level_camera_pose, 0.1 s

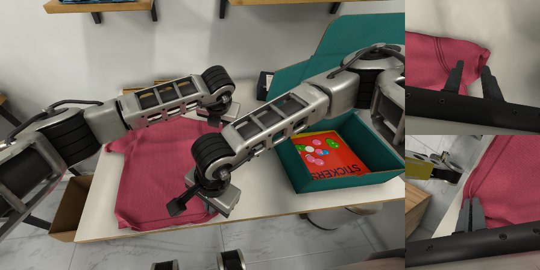R 20 447 138, 1 100 -8, -79 6 61, 2. L 51 407 388, 10 93 35, 94 2 -34, 31. Base. Head -8 50. Camera 1247, 0 77 64, 100 0 0
R505612285501600492421506561002 L513602347510593535594502466031 B500500500 E500500

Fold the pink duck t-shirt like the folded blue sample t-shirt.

R505612285501600492421506561000 L514603348512594533593501464031
